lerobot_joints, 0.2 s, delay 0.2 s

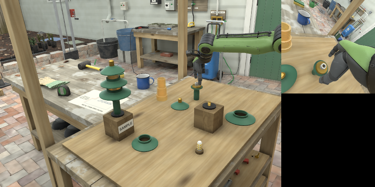R joints 19 36 64 -71 66, 499 -552 124, 0 0 -100, 26 -96 0, 50, tips 15 2 124, 15 91 125, 6 44 74, -10 40 66. Torso joints 834. Base. Camera 447 568 546, 27 -87 -40, -96 -27 -7
{"j1.pos": 19.1, "j2.pos": 35.7, "j3.pos": 64.2, "j4.pos": -70.8, "j5.pos": 66.4, "grip.pos": 52, "thumb_x.pos": 15.3, "thumb_y.pos": 2.2, "thumb_z.pos": 124.4, "index_x.pos": 15.0, "index_y.pos": 91.3, "index_z.pos": 125.4, "middle_x.pos": 6.1, "middle_y.pos": 43.5, "middle_z.pos": 74.3, "ring_x.pos": -9.9, "ring_y.pos": 40.1, "ring_z.pos": 66.2, "t1.pos": 833.6, "forward.pos": 0.0, "left.pos": 0.0, "turn_left.pos": 0.0}

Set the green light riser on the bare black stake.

{"j1.pos": 18.7, "j2.pos": 35.9, "j3.pos": 64.6, "j4.pos": -70.7, "j5.pos": 66.6, "grip.pos": 50, "thumb_x.pos": 15.3, "thumb_y.pos": 4.2, "thumb_z.pos": 124.4, "index_x.pos": 15.0, "index_y.pos": 88.3, "index_z.pos": 125.4, "middle_x.pos": 6.1, "middle_y.pos": 43.7, "middle_z.pos": 74.9, "ring_x.pos": -10.1, "ring_y.pos": 40.1, "ring_z.pos": 66.8, "t1.pos": 833.6, "forward.pos": -0.2, "left.pos": 0.0, "turn_left.pos": 0.0}
